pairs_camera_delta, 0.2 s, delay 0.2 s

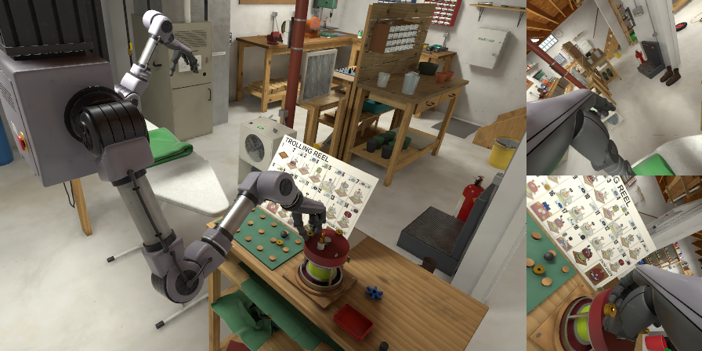R 136 167 1006, 21 93 31, 69 -36 62, 21, tips 15 29 124, 22 65 125, 5 63 124, -12 41 58, -27 39 54. L -336 -439 1459, -7 86 51, -73 30 -61, 96, tips 15 12 123, 26 -105 124, 5 -106 125, -16 -106 122, -40 -102 103. Base. Camera 805, 7 -86 -51

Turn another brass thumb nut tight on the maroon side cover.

R: position x=-2 y=+0 z=-1 rotation rx=+3.7 ry=-40.5 rz=-23.1 grip=-2 thumb thumb_x=+0 thumb_y=+2 thumb_z=+0 index index_x=+0 index_y=-1 index_z=+0 middle middle_x=+0 middle_y=-1 middle_z=+1 ring ring_x=+0 ring_y=-1 ring_z=+8 little little_x=+0 little_y=-1 little_z=+6 | L: position x=+1 y=+1 z=+0 rotation rx=+0.1 ry=+0.0 rz=+0.0 thumb thumb_x=+0 thumb_y=+0 thumb_z=+0 | base forward=+0 left=+0 turn_left=+0.0
